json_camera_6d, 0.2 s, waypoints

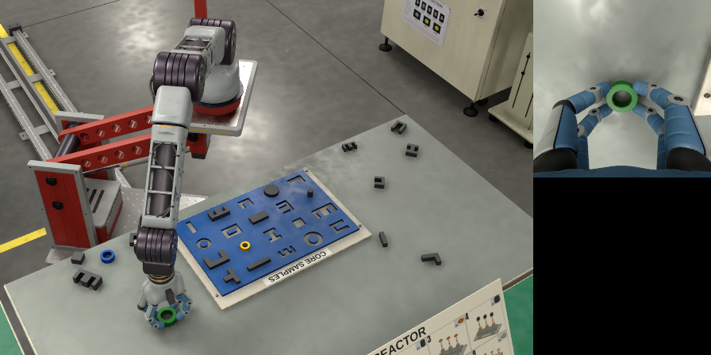R -236 323 1716, -1 72 70, 87 -33 36, 30, tips 19 -23 146, 18 23 145, -18 23 146, -18 -23 146. Base. Camera 1443, 1 -72 -69
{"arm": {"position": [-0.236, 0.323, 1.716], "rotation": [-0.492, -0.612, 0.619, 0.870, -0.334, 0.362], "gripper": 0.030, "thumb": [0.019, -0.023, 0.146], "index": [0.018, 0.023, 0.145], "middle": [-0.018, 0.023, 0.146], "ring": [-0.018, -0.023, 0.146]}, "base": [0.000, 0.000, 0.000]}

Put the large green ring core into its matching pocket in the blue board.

{"arm": {"position": [-0.236, 0.323, 1.716], "rotation": [-0.492, -0.611, 0.620, 0.870, -0.334, 0.362], "gripper": 0.014, "thumb": [0.018, -0.013, 0.142], "index": [0.018, 0.009, 0.141], "middle": [-0.018, 0.008, 0.141], "ring": [-0.018, -0.008, 0.141]}, "base": [0.000, 0.000, 0.000]}
